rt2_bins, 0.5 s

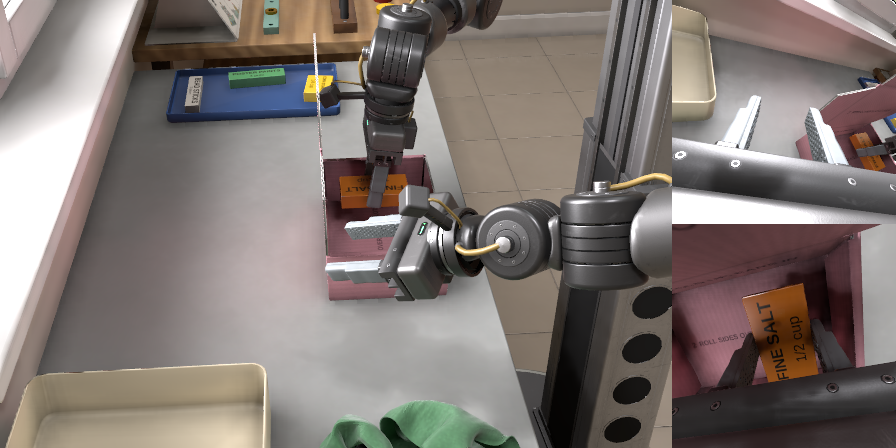R 272 -49 67, 16 -1 -99, -6 -100 0, 55. L 345 267 193, 76 -53 -38, -47 -85 25, 50. Base. Camera 429 1035 775, -8 -81 -58, -99 11 -3

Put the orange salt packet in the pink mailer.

0 128 128 98 128 128 128 134 128 128 128 128 128 128 139 128 128 128
